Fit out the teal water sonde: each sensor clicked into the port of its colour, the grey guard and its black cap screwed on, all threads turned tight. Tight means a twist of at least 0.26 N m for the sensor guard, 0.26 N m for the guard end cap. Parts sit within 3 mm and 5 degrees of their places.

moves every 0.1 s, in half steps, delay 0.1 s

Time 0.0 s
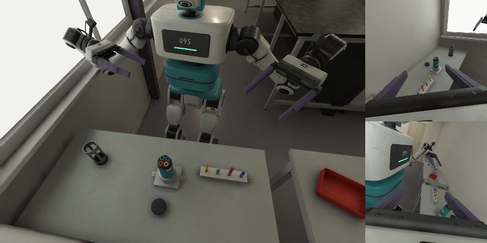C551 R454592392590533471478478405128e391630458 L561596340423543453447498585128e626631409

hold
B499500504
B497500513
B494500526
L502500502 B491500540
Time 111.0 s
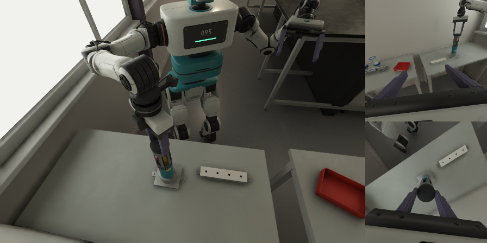C551 R480615316500600500557500418058e433569371 L618596409465543416407498537128e631632502

R500500500500608500500
R500500500500606500500
R500500500500606500500
R500500500500608500500
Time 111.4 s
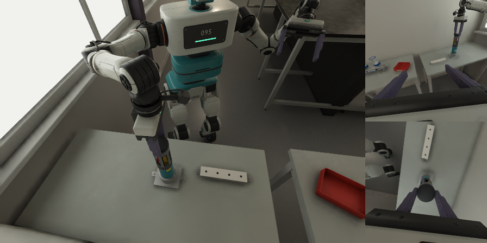C551 R480616316500600500480500402058e433569371 L618596409465543416407498537128e631631502

R500500500500608500500
R500500500500608500500
R500500500500608500500
R500500498500604500500
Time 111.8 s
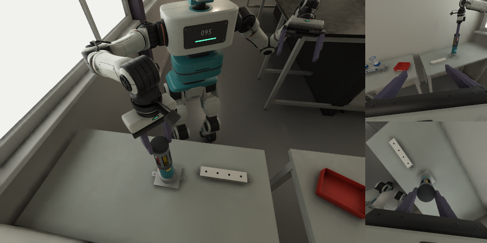C551 R480616316500600500416500446058e433569371 L618596409465543416407498537128e631631502

R500500500500590500500
R500502500500572500500
R500502500500542500500
R500502500500522500500
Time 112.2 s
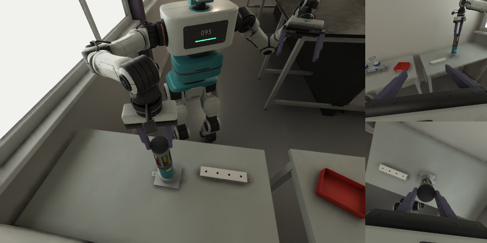C551 R480615316500600500400500495058e433569371 L618596409465543416407498537128e631631502

hold
hold
R500502500500512500518
hold
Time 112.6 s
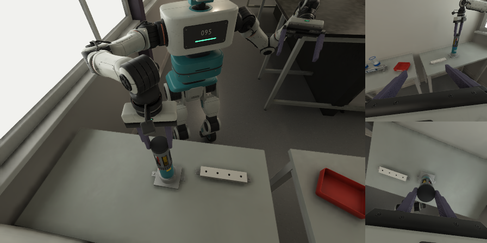C551 R480615316500600500400500497058e433569371 L618596409465543416407498537128e631631502

hold
hold
R500492500500504500503
R500480500
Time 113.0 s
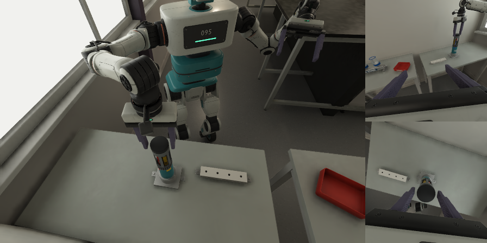C551 R480616316500600500400500502079e433569371 L618596409465543416407498537128e631632502

R500466500498500500504e504476502
R500454502496498500500e499464508
R498450504490494497505e485464515
R498456506482492497500
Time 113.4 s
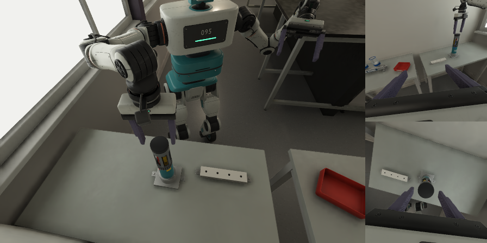C551 R479607316500600497400500501088e433565372 L618596409465543416407498537128e630631503

R495466508474490496505
R495472510468486494500
R495474512466486494504
R495476512466486494500
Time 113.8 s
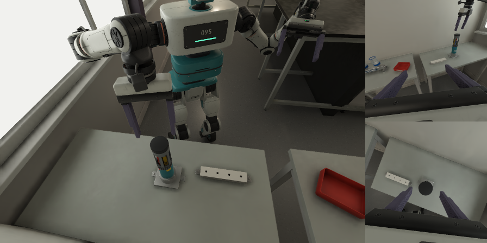C551 R479600318505597477400503492097e423562377 L618596409465543416407498538128e631631503

R497476512468486494504
R495476512468486494500
R495476512468486496505
R497474512466484496500
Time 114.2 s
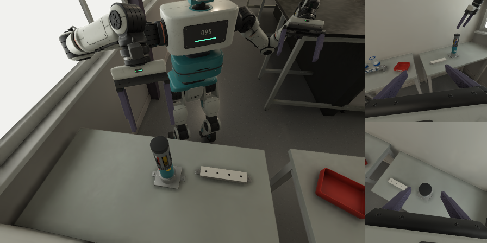C551 R478595321512588454402504481106e411565385 L618596409465543416407498538128e631631502

R499474512468486494503
R497476512472488494500
R497480510478490497500
R498488506484492497500
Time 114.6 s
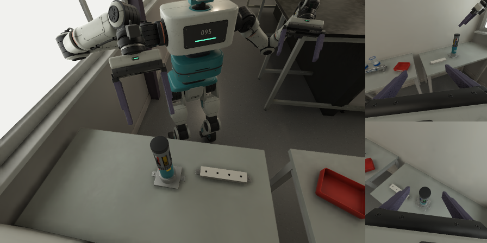C551 R477589324520575437404501471109e402569393 L618596409465543416407498538128e631631502

R500494504492496499500
R500498502498498500500
hold
hold
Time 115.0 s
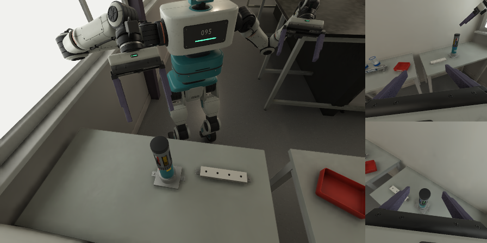C551 R477588324523571433405500468109e399571396 L618596409465543416407498537128e631631503

hold
hold
hold
hold
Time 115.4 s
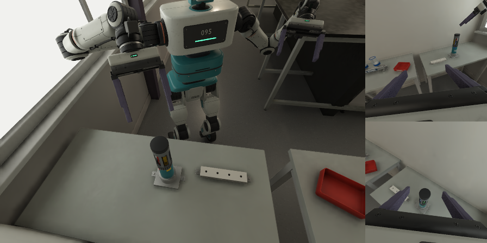C551 R477588324523571433405500468109e399571397 L618596409465543416407498537128e631631503

hold
hold
hold
hold
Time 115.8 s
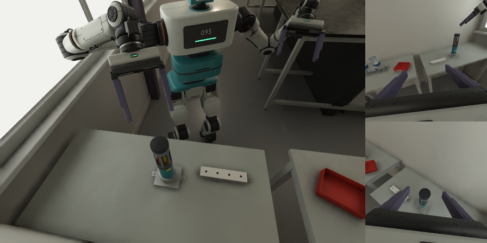C551 R477588324523571433405500468109e399571397 L618596409465543416407498537128e631631503

done
